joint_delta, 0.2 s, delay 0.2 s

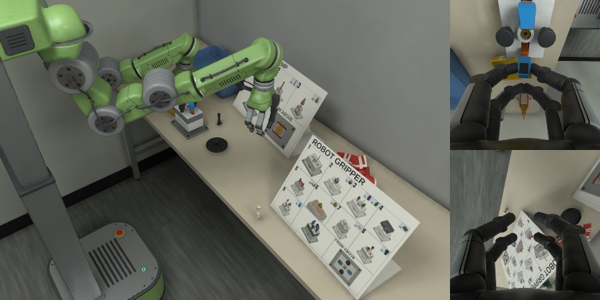R joints 30 19 82 13 117 151 67, 521 -453 319, 0 0 -100, 94 34 0, 27, tips 19 -21 146, 18 21 147, -18 22 147, -18 -21 147. L joints -24 19 28 64 89 162 124, 539 69 161, 0 31 -95, -100 1 1, 11, tips 18 12 145, 18 -15 146, -18 -6 146, -18 3 146. Torso joints 805. Base. Camera -151 -1181 1124, 44 60 -68, 80 -59 -1

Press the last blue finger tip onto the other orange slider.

R500496496506503496503501t500500500i500500500m500500500r500500500 L498501485500543452548489t500472483i500541474m500541469r500459467 T503 B500500500
